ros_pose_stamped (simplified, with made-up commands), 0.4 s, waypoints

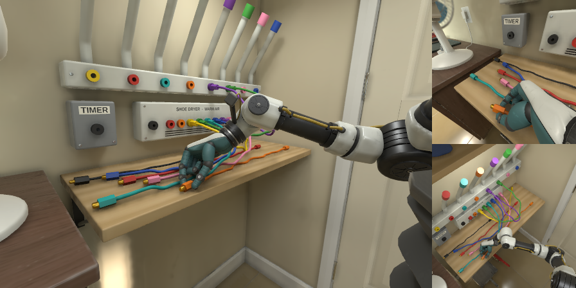R 491 -273 795, -1 62 -78, 100 -3 -4, 5, tips 15 32 125, 16 61 126, 6 44 68, -9 40 61, -21 40 55. Base. Camera 258 113 979, 40 -90 -20, -91 -41 3
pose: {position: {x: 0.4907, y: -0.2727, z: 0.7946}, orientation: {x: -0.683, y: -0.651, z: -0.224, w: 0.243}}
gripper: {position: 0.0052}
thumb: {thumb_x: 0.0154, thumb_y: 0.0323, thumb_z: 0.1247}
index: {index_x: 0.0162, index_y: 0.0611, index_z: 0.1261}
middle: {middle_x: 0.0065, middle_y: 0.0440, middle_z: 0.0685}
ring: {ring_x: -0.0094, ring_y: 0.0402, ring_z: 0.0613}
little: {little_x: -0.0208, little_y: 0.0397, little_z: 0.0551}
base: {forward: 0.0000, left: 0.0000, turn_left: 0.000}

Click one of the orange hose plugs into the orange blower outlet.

pose: {position: {x: 0.4837, y: -0.2722, z: 0.7930}, orientation: {x: -0.683, y: -0.651, z: -0.223, w: 0.244}}
gripper: {position: 0.0000}
thumb: {thumb_x: 0.0160, thumb_y: 0.0469, thumb_z: 0.1200}
index: {index_x: 0.0177, index_y: 0.0458, index_z: 0.1208}
middle: {middle_x: 0.0065, middle_y: 0.0440, middle_z: 0.0650}
ring: {ring_x: -0.0098, ring_y: 0.0407, ring_z: 0.0576}
little: {little_x: -0.0211, little_y: 0.0409, little_z: 0.0522}
base: {forward: -0.0001, left: 0.0000, turn_left: 0.000}
